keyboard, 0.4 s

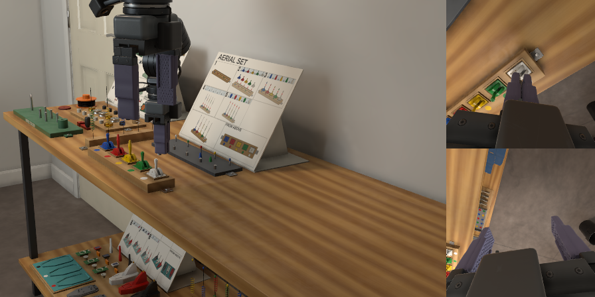R -102 168 784, 0 100 0, -40 0 -92, 94. L -140 390 1304, 0 100 0, -25 0 -97, 6. Base. Camera 1268, 1 29 96, 100 -2 0

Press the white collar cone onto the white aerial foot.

L> a9 f10 w2 x6
